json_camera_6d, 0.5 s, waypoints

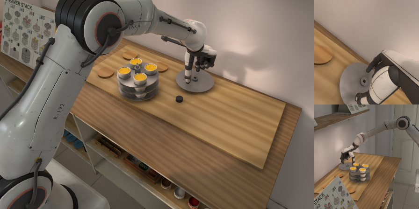R 168 -143 1003, 0 71 70, 54 -59 60, 53, tips 21 14 177, 21 113 176, 9 62 106, -14 57 94, -31 55 84. Base. Camera 1514, 1 -71 -70
{"arm": {"position": [0.168, -0.143, 1.003], "rotation": [-0.839, -0.382, 0.386, 0.543, -0.589, 0.598], "gripper": 0.053, "thumb": [0.021, 0.014, 0.177], "index": [0.021, 0.113, 0.176], "middle": [0.009, 0.062, 0.106], "ring": [-0.014, 0.057, 0.094], "little": [-0.031, 0.055, 0.084]}, "base": [0.000, 0.000, 0.000]}

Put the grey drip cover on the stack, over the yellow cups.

{"arm": {"position": [0.177, -0.130, 1.019], "rotation": [-0.839, -0.383, 0.387, 0.544, -0.590, 0.597], "gripper": 0.030, "thumb": [0.023, 0.032, 0.159], "index": [0.024, 0.100, 0.156], "middle": [0.009, 0.062, 0.106], "ring": [-0.014, 0.057, 0.093], "little": [-0.031, 0.055, 0.084]}, "base": [0.000, 0.000, 0.000]}
